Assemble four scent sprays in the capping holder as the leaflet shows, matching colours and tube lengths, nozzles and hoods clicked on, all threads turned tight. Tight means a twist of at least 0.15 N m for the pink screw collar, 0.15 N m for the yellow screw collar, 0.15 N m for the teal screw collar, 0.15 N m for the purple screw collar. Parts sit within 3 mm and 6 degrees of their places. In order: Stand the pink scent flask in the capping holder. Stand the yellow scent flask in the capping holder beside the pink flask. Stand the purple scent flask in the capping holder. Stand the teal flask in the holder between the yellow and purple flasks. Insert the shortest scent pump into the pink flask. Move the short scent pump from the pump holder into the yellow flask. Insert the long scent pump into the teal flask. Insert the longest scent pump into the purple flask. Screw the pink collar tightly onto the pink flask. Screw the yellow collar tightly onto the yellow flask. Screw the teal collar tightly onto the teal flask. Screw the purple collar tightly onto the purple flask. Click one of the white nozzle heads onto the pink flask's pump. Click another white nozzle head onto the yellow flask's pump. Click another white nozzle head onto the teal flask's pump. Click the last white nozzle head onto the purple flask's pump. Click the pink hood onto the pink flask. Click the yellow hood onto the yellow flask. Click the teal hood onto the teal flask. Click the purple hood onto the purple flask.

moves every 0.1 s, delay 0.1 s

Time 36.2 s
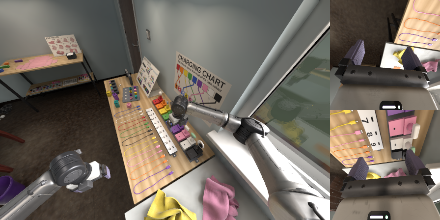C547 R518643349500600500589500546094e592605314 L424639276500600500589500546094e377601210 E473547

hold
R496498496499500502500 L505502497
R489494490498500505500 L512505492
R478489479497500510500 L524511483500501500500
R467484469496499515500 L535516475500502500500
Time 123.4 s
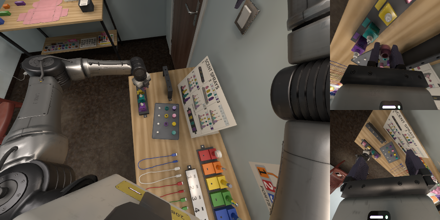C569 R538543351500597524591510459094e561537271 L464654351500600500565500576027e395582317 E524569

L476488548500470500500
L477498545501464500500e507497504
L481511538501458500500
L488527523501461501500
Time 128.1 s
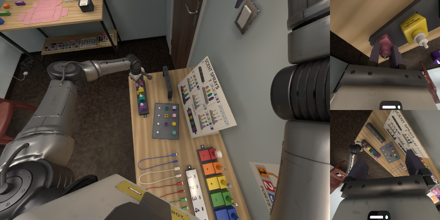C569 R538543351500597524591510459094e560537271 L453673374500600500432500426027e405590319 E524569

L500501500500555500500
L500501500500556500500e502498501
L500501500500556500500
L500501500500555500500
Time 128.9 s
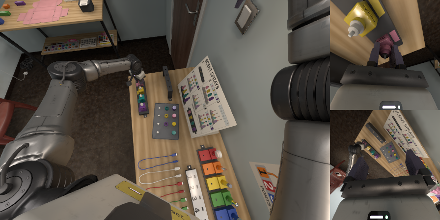C569 R538543351500597524591510459094e560537271 L453674374500600500420500559032e405591319 E524569

L500500500500496500500
L500500500500476500500e501498501
L500500500500456500500
L500499500500445500500
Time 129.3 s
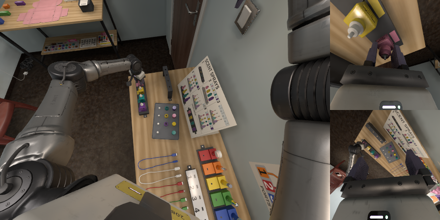C569 R538543351500597524591510459094e560537271 L453674374500600499414500551036e405591319 E524569

L500500500500443500500e499499500
L500500500500442500500
L500499501500443500500
L500500500500443500500e500500500
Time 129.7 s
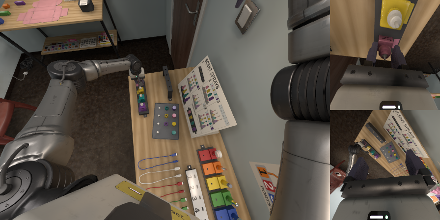C569 R538543351500597524591510459094e560537271 L453673374500600500404500474036e405590319 E524569

L500501500500442501500
L500500500500442501500
L500500500500442500500e500500500
L500500499500443500500
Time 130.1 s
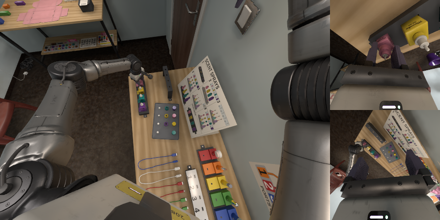C569 R538543351500597524591510459094e560537271 L453674374500600500454500411036e405591319 E524569

L500499500500443500500
L500500500500443500500e500500500
L500500500500442500500
L500500500500442500500
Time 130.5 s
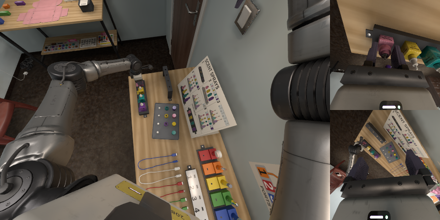C569 R538543351500597524591510459094e560537271 L453674374500600500533500406036e405591319 E524569

L500500500500442500500
L500500500500443500500e500499500
L500500500500443500500
L500499500500443500500
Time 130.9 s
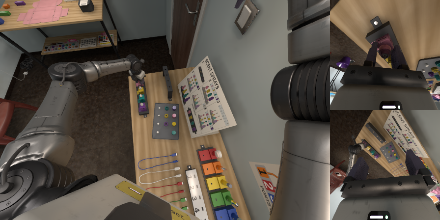C569 R538543351500597524591510459094e560537271 L453674374500600500592500461036e405591319 E524569

L500500500500442500500e500500500
L500500500500442500500
L500500500500443500500
L500500500500443500500e500501500
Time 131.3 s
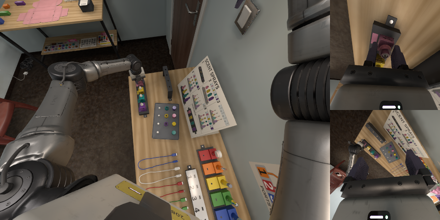C569 R538543351500597524591510459094e560537271 L453674374500600500591500541036e405591319 E524569

L500500500500443500500
L500499500500442500500
L500500500500442500500e500501500
L500500500500443500500
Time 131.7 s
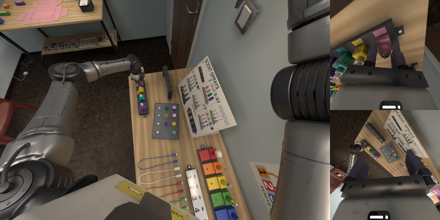C569 R538543351500597524591510459094e560537271 L453673374500600500533500595036e404592318 E524569

L500500500500446500500
L500500500500465500500
L500500500
L500500500500498500500
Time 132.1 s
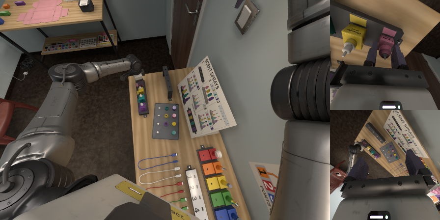C569 R538543351500597524591510459094e560537271 L453674374500600500466500594036e404593318 E524569

hold
hold
L500500500500500500464
hold
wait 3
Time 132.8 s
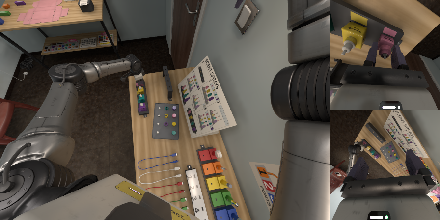C569 R538543351500597524591510459094e560537271 L453674374500600500462500592036e404593318 E524569

hold
L500500500500504500500
L500500500500522500500e501495502
L500500500500542500500
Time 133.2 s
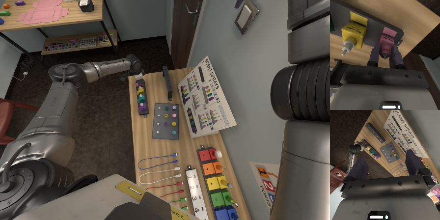C569 R538543351500597524591510459094e560537271 L453674374500600500462500593027e404593318 E524569

L500500500500553500500
L500500500500555500500
L500500500500556500500
L500500500500556500500e501497501
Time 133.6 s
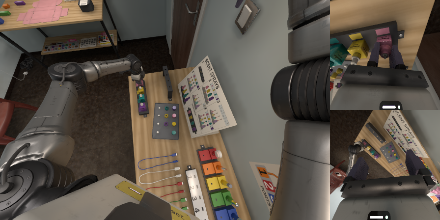C569 R538543351500597524591510459094e560537271 L453673374500600500530500596027e404592318 E524569

L500500500500555500500
L500500500500555500500
L500500500500556500500
L500500500500556500500e501498501
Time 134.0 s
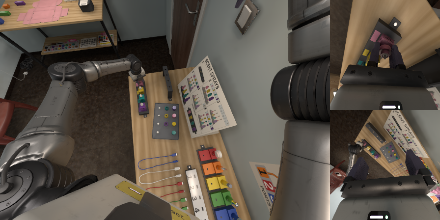C569 R538543351500597524591510459094e560537271 L453674374500600500589500546027e405592318 E524569

L500500500500555500500
L500500500500555500500
L500500500500555500500
L500500500500556500500e501498501
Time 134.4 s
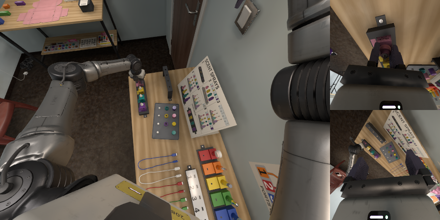C569 R538543351500597524591510459094e560537271 L453674374500600500595500469027e405591319 E524569

L500500500500556500500
L500500500500556500500
L500500500500555500500e501499501
L500500500500555500500
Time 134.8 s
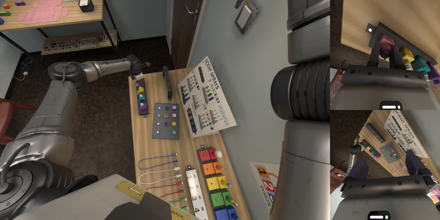C569 R538543351500597524591510459094e560537271 L453674374500600500553500415027e405591319 E524569

L500500500500555500500
L500500500500552500510
L500500500500534500509e501498501
hold
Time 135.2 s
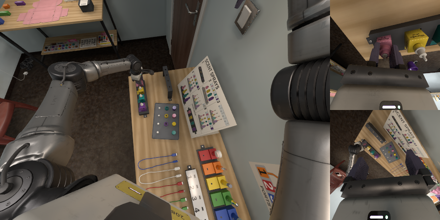C569 R538543351500597524591510459094e560537271 L453674374500600500469500405027e405591319 E524569

L500500500500502500500
hold
hold
L500500500500497500500
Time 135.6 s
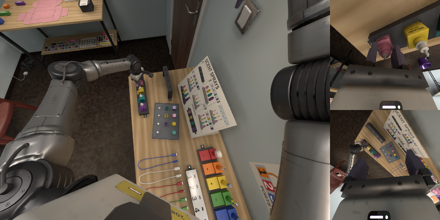C569 R538543351500597524591510459094e560537271 L453674374500600500458500409036e405591319 E524569

L500500500500479500500
L500500500500460500500
L500500500500450500500
L500500500500448500500e501499501
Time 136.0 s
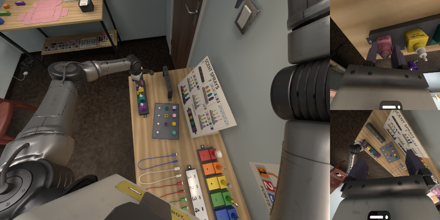C569 R538543351500597524591510459094e560537271 L453674374500600500485500401036e405591319 E524569

L500500499500448500500
L500500500500448500500
L500500500500448500500
L500500500499447500500e501499501
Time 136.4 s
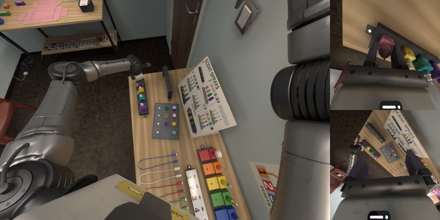C569 R538543351500597524591510459094e560537271 L453674374500600500556500417036e405591319 E524569

L500500500499447500500
L500499500500448500500
L500499500500448500500
L500500500500448500500e500499500
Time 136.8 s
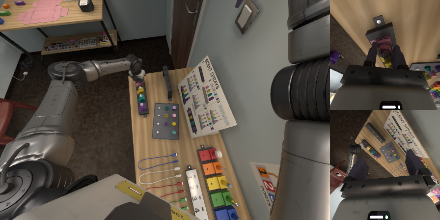C569 R538543351500597524591510459094e560537271 L453674374500600500597500477036e405591319 E524569

L500501500500448501500
L500500500500451500500
L500500500500468500500
hold
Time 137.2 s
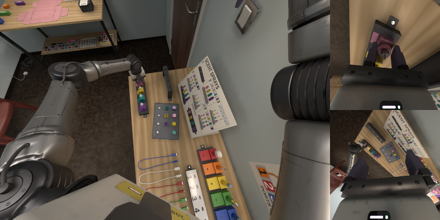C569 R538543351500597524591510459094e560537271 L453674374500600500588500548036e405591319 E524569

L500500500500498500500
hold
hold
L500500500500500500464
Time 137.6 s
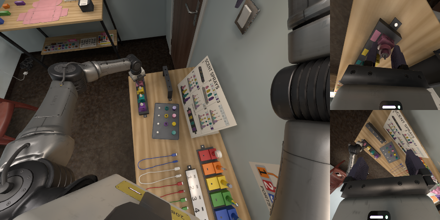C569 R538543351500597524591510459094e560537271 L453674374500600500582500558036e405592318 E524569

hold
hold
hold
hold
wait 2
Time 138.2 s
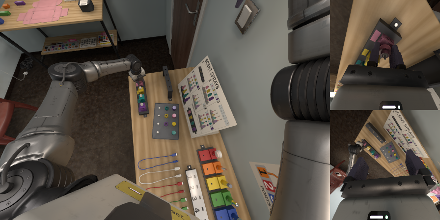C569 R538543351500597524591510459094e560537271 L453674374500600500582500558027e405592318 E524569

hold
L500500500500504500500
L500500500500523500500
L500500500500543500500e501497501
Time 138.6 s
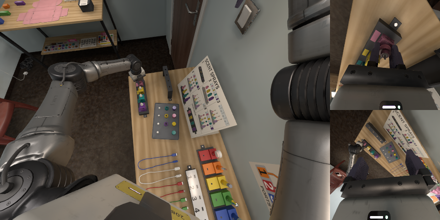C569 R538543351500597524591510459094e560537271 L453674374500600500584500553027e405592318 E524569

L500500500500554500500
L500500500500556500500
L500500500500556500500
L500500500500556500500e501498501
